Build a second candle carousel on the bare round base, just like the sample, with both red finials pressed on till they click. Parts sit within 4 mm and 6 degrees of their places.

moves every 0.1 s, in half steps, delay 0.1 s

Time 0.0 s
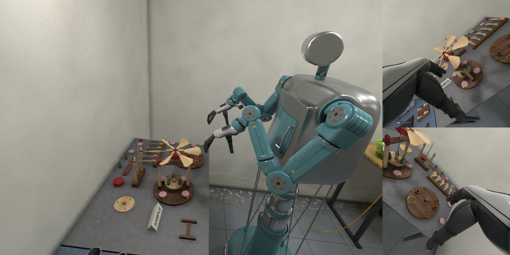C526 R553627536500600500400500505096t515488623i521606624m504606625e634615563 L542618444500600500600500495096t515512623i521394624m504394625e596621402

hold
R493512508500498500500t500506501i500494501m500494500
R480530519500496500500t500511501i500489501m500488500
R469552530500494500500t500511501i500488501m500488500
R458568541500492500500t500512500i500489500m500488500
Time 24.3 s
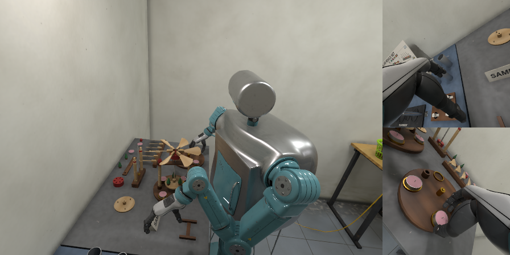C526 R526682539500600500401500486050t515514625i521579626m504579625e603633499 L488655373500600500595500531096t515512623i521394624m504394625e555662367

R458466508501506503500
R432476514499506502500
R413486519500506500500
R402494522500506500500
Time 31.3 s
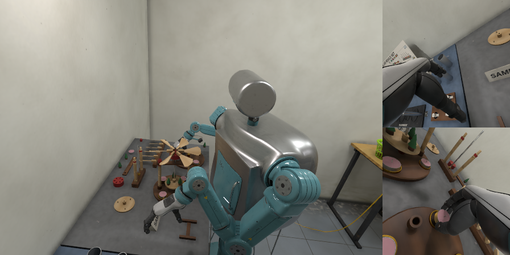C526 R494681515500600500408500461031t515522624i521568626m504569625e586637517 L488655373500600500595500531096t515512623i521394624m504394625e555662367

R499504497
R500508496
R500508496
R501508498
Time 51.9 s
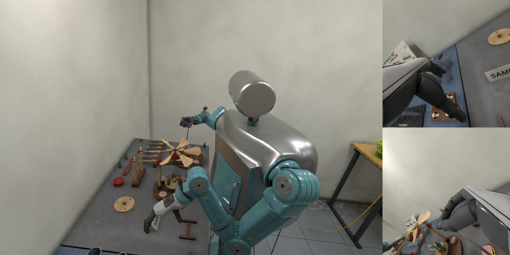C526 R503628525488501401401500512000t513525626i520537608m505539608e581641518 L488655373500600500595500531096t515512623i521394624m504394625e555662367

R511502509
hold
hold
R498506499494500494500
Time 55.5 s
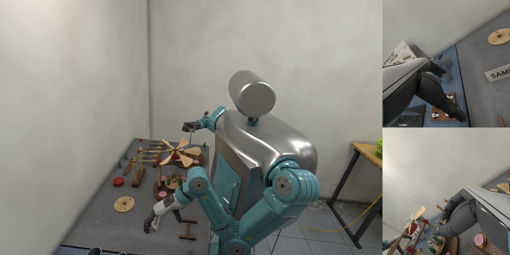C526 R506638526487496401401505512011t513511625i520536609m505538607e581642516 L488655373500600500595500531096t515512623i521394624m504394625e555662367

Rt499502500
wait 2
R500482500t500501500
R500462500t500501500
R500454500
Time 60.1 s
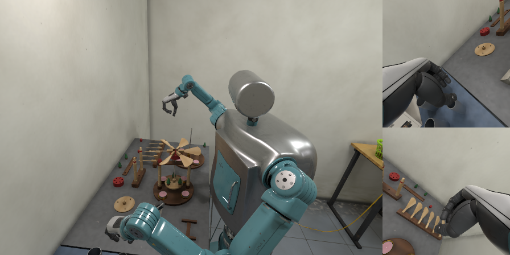C526 R478612531500600501402500517006t513517624i520536609m505538607e557608552 L455657364504599516594502465028t515474624i521432625m504432625e533646334

B499484438
B499483434
R500500500 B499484434
B499485439
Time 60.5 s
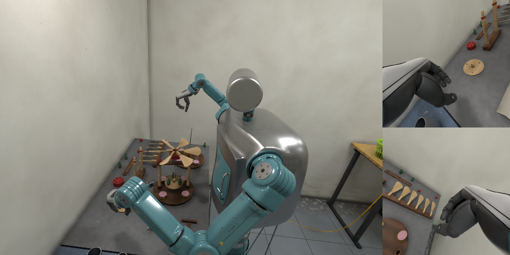C526 R497612552500600500406500534006t513517624i520536609m505538607e575608559 L445656392507599514586502450028t515474624i521432625m504432625e519646347

B500487448
B500490460
B500494475
hold
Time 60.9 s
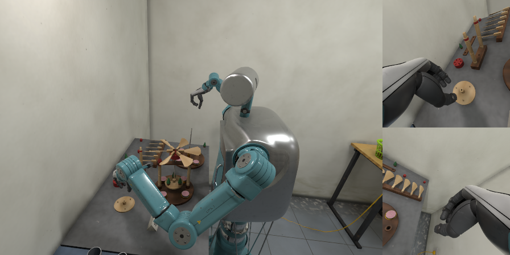C526 R519613571500600500413500549006t513517624i520536609m505538607e599608563 L441657421509599513576501436028t515474624i521432625m504432625e505646365

hold
hold
hold
hold
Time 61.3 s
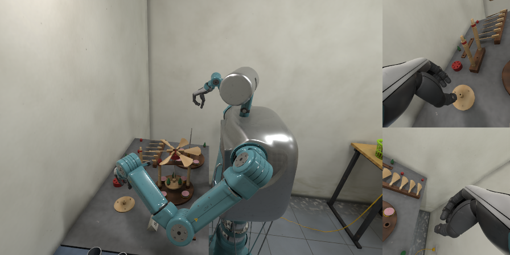C526 R520612571500600500413500550006t513517624i520536609m505538607e598608563 L441657422509599513576502435028t515474624i521432625m504432625e505646365

hold
hold
L496512502500506500500
L493526505501514498500
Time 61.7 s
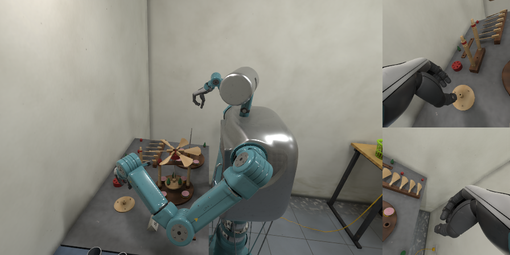C526 R520612571500600500413500550006t513517624i520536609m505538607e598608563 L440657422509599513576502435028t515474624i521432625m504432625e505646365

L488538509501522498500
L487546511502528497500
L486552513502532497500
L486556513501532498500
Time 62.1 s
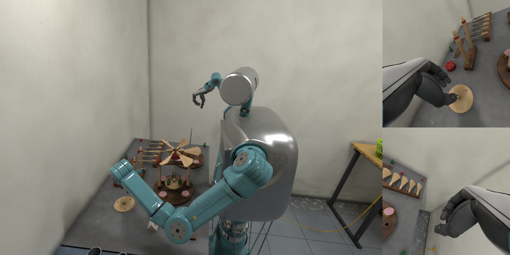C526 R520612571500600500413500550006t513517624i520536609m505538607e598608563 L438665424514598512563501422028t515475624i521432625m504432625e503645366

L484554512501530498500e478480515
L484552512500530496500e471470514
L488542509501524498500
L492532507501518498500
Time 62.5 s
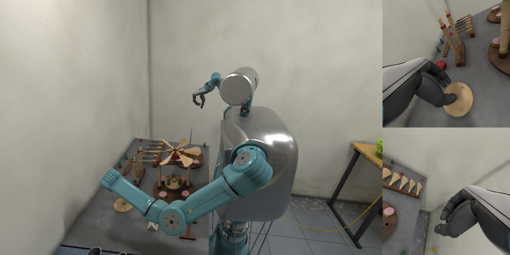C526 R520612571500600500413500550006t513517624i520536609m505538607e598608563 L435677426519598509544500410028t515475624i521432625m504432625e499640369

L495518504500510500500
L497506501500504500500
hold
L500500500
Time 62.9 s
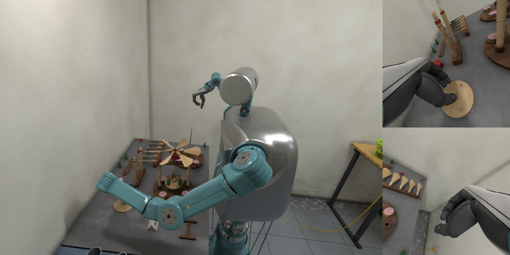C526 R520612571500600500413500550006t513517624i520536609m505538607e598608563 L434680427519598508538500407028t515475624i521432625m504432625e496638372

hold
Le495492488
Le489482475
Le486478471
Le487478474
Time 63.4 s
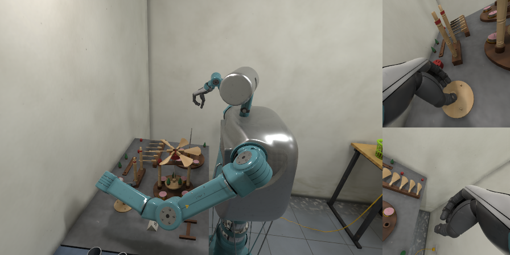C526 R520612571500600500413500550006t513517624i520536609m505538607e598608563 L434680427519598508538500407028t515475624i521432625m504432625e495636370

Le488476477
Le489478480
hold
hold
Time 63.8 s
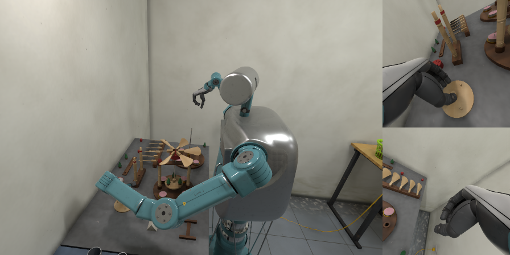C526 R520613571500600500413500550006t513517624i520536609m505538607e598608563 L434680427519598508538500407028t515475624i521432625m504432625e493631364

hold
L498514499
L499528497
L499534497
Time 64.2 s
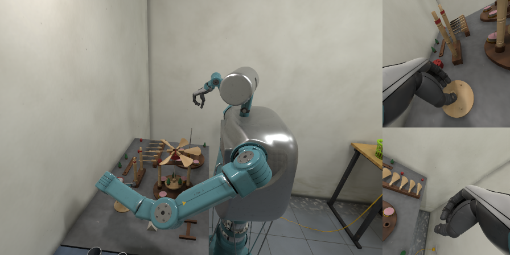C526 R520612571500600500413500550006t513517624i520536609m505538607e598608563 L434681427519598508538500407028t515475624i521432625m504432625e493631364

L499530497
L500520500
hold
hold
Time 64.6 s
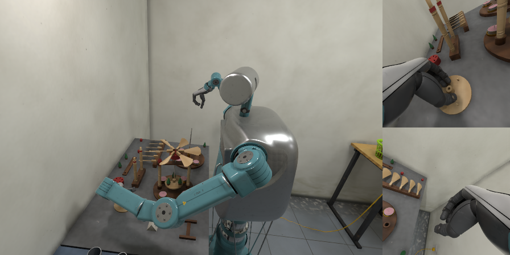C526 R520612571500600500413500550006t513517624i520536609m505538607e598608563 L434687427520598508538500408028t515475624i521432625m504432625e493633366

hold
Lt500496500i500504500m500504500
hold
Li500504500m500504500
Lt500497500i500504500m500504500
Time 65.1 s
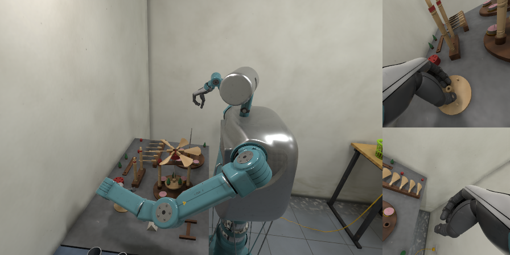C526 R520612571500600500413500550006t513517624i520536609m505538607e598608563 L434687427519598508538500407022t515472624i521435625m504435625e493633366

Lt500497500i500504500m500504500
Li500504500m500504500
Lt500497500i500504500m500504500
Lt500497500i500504500m500504500
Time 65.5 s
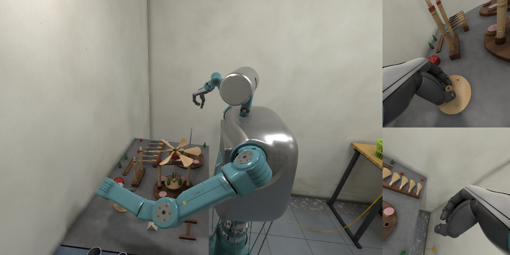C526 R520612571500600500413500550006t513517624i520536609m505538607e598608563 L434687427519598508538500407014t516469624i521439625m504439625e493633366

Lt500497500i500505500m500504500
Lt500502500i500499500m500504500
Lm500502500
Lt500495499i500504499m500500499
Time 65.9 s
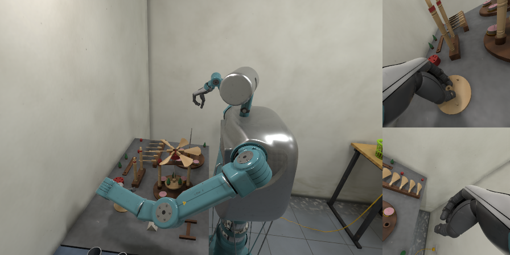C526 R520612571500600500413500550006t513517624i520536609m505538607e598608563 L434687427519598508538500407011t515469624i521441626m504444625e493633366

Lt500491498i500507498m500501499
Lt500494499i500504499m500500499
L500490500i499503499m500501499
L500470500498498499500t500495499i499504499m500502499
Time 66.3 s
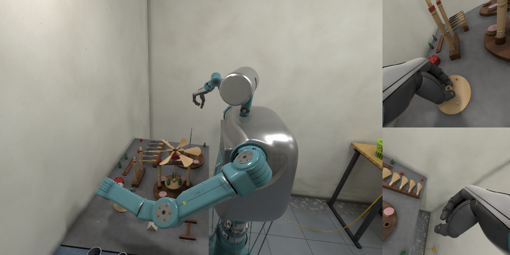C526 R520612571500600500413500550006t513517624i520536609m505538607e598608563 L434687427519598508538500407008t515467624i522443625m504443625e493633366

L500446500497494498500
L500428500496488495500t501494499
L502412501496484495500t501493498i500505498
L503404502494482494500
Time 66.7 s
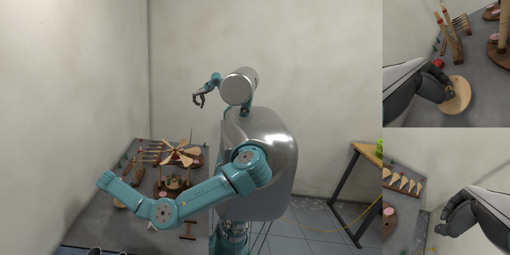C526 R520612571500600500413500550006t513517624i520536609m505538607e598608563 L434677427521598507542498409008t515467624i521443626m504444624e492630363

L505402503495482493500t500492497i500506498m500502499
L505400503495482493500
L507400504494482494500i499506498e481454489
L510400503494480494500t501493498
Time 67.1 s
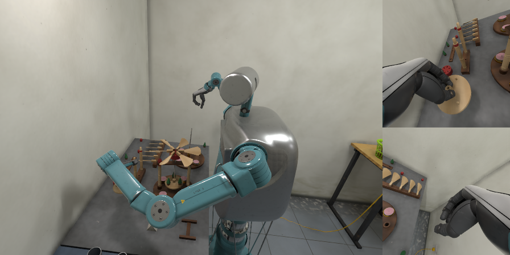C526 R520612571500600500413500550006t513517624i520536609m505538607e598608563 L435653427524597506555491417007t515466624i522444625m504444625e488621359

L511402504495480493500
L513402505495480493500
L514402508495482493500
L515402506494482494500
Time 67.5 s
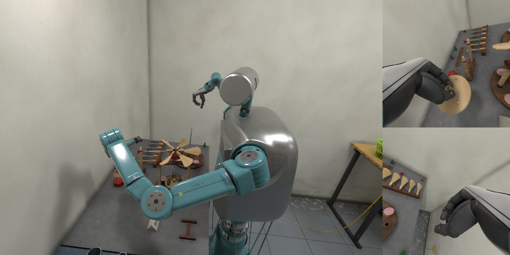C526 R520612571500600500413500550006t513517624i520536609m505538607e598608563 L438635428527596506565486425007t515466624i521444625m504444624e485613359

L517412507494482494500
L515428506496486495500
L509454505498490496500
L503480502
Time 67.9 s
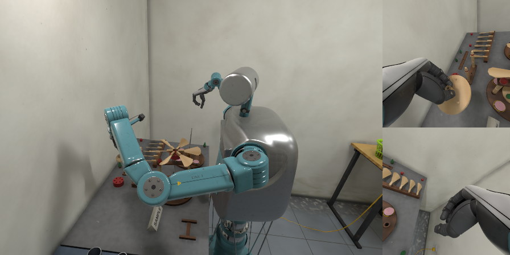C526 R520612571500600500413500550006t513517624i520536609m505538607e598608563 L441616429530595506573481435007t515466624i521444625m504444624e482603362

hold
hold
hold
B498495500
B495487500
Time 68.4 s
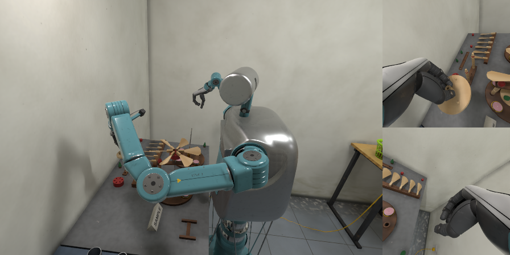C526 R520612571500600500413500550006t513517624i520536609m505538607e598608563 L442614430531595506575480437007t515466624i521444625m504444624e482601363

B492478500
B489470500
B486462500
B483454500
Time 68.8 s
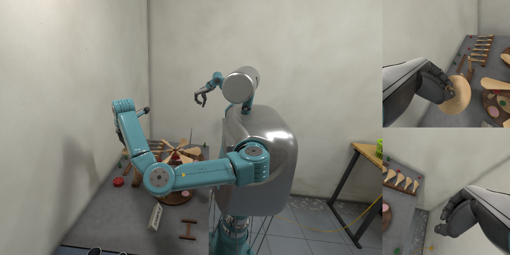C526 R524612579500600500413500550006t513517624i520536609m505538607e602608572 L446614438531595506575480436007t515466624i521444625m504444624e486601371

B481448500
B480444500
B479441500
B477439500
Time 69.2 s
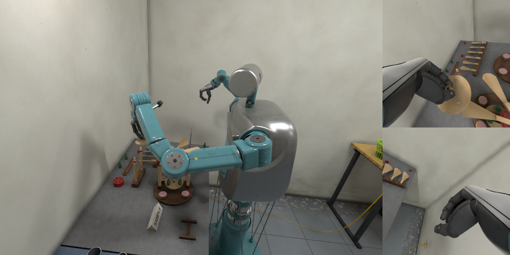C526 R534612601500600500413500550006t513517624i520536609m505538607e612608594 L456614460531595506575480436007t515466624i521444625m504444624e496601393

B477438500
L502498501 B477438500
B478440500
B479443500
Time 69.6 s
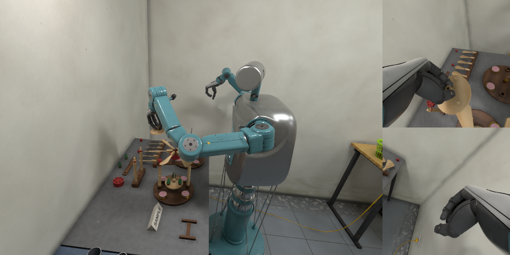C526 R548612632500600500413500550006t513517624i520536609m505538607e628608627 L470614491531595506575480436007t515466624i521444625m504444624e512601427

B481447500
B482452500
B485458500
B488466500
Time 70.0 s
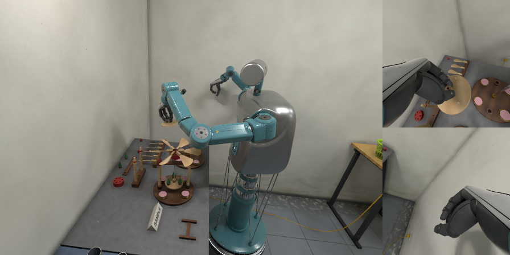C526 R557613652500600500413500550006t513517624i520536609m505538607e636608644 L479614511531595506575480437007t515466624i521444625m504444624e519601443

B490474500
B493482500
B497491500
hold
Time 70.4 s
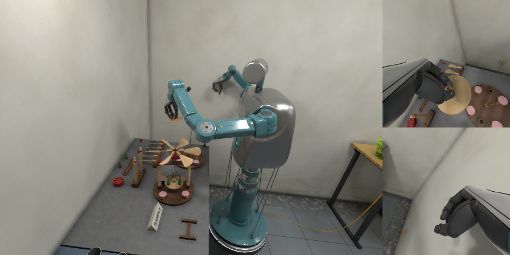C526 R563613664500600500413500550006t513517624i520536609m505538607e641608656 L485613523531595506575480437007t515466624i521444625m504444624e525601455

hold
Lt500493499i500507498m501502500
hold
hold
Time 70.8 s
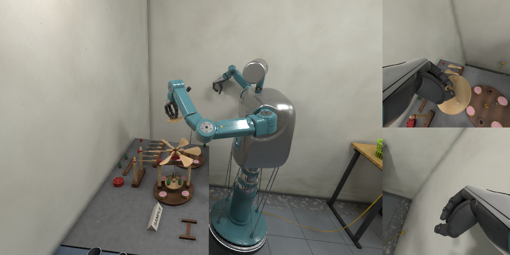C526 R563612664500600500413500550006t513517624i520536609m505538607e641608656 L485614523531595506575480437007t515466624i521444625m504444625e525601456

hold
L503500499
L515498502499492502500
L528498504499484502500
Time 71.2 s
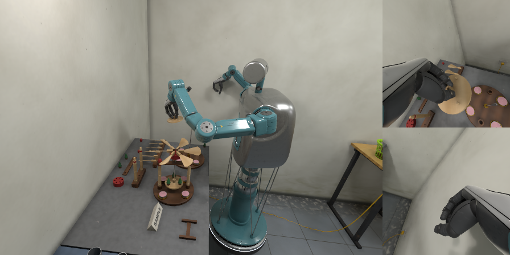C526 R563612664500600500413500550006t513517624i520536609m505538607e641608656 L485614523531595506575480437007t515466625i522444625m505444625e525601456

L543500506500478504500
L552502507500474504500
L556508507500470507500
L553514508502468508500
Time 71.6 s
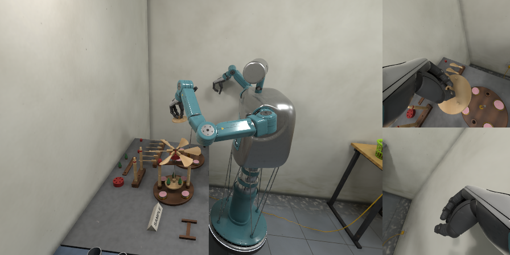C526 R563612664500600500413500550006t513517624i520536609m505538607e641608656 L493614524527596510584482449007t515467625i522444625m505444625e526604452

L552520507504468509500t501492497i499505498e507508479
L549526507504470509500e507500476
L545530505505472512500e507508483
L539534504506474513500e507520492
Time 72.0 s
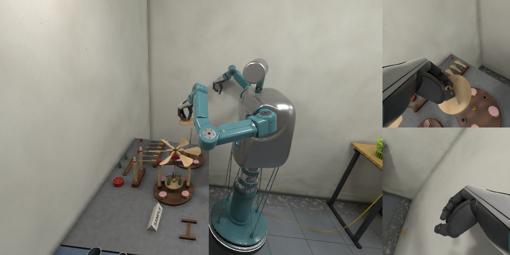C526 R563612664500600500413500550006t513517624i520536609m505538607e641608656 L505619527514597518596491472007t515466624i522444625m505444625e528607447

L532532505507478511500e506522497
L523526504505484507500e504508498
L512514503502492504500e502498497
hold
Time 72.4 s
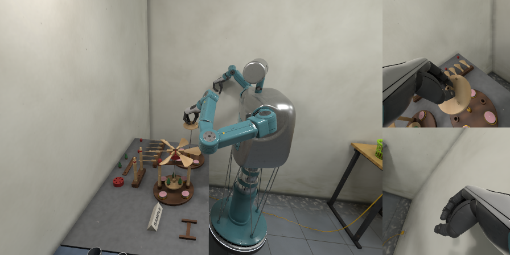C526 R563612664500600500413500550006t513517624i520536609m505538607e641608656 L510624528504597524599499486007t515466624i522444625m505444625e529610446

L500500500500500500500
hold
hold
L503502495
L506504490
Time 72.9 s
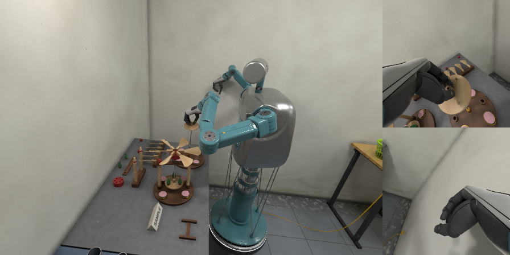C526 R563612664500600500413500550006t513517624i520536609m505538607e642608656 L511625527503597524599500487007t515466624i522444625m505444625e530609446

L505506491
L501508498
L499518502
L500526500
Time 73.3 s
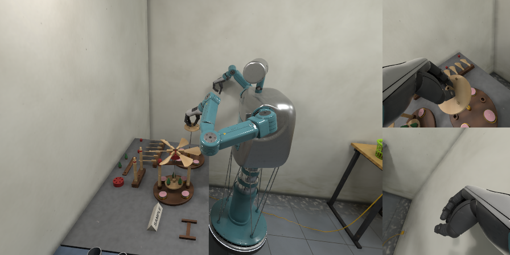C526 R563612664500600500413500550006t513517624i520536609m505538607e642608656 L512627526503597524599500487007t515466624i522444625m505444625e530610445

L501520498
Lt502492498
hold
hold
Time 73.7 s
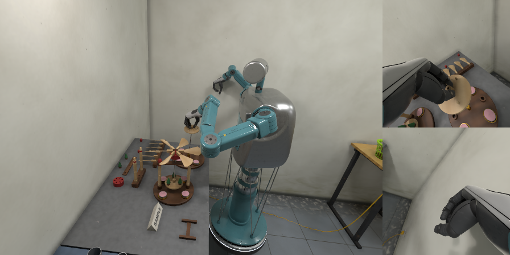C526 R563612664500600500413500550006t513517624i520536609m505538607e642608656 L512630526503597524599500487007t516466624i522444625m505444625e531612444

L500516500507498500500
L498532499514498499500
L499544497520500498500
L498550496523500497500
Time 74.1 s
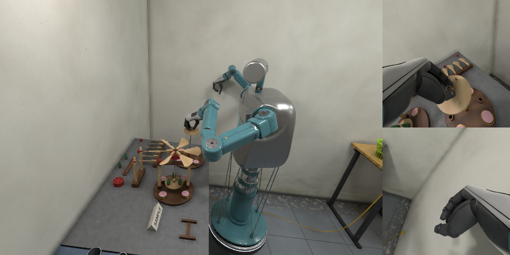C526 R563612664500600500413500550006t513517624i520536609m505538607e642608656 L511634526504595531599500487007t516466624i522444625m505444625e533616441

L498558499518500497500
L498562499513500498500
L499568502
L499570502e524528491
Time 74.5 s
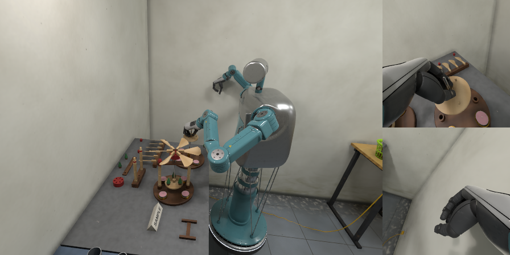C526 R563612664500600500413500550006t513517624i520536609m505538607e642608656 L511646526505591542599500487007t517467624i522444625m505444625e541625434

L501572503e520526493
L498570503e521528496
L499574502e523530500
L498570503e522528501
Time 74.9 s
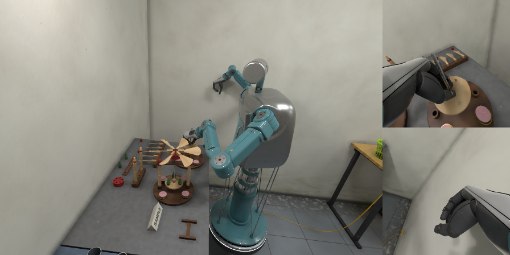C526 R563612664500600500413500550006t513517624i520536609m505538607e641608656 L511663527505591542599500487008t517467624i521444625m505444625e547633433

L499560502e520522502
L499546502e515516502
L502526501
L502510501
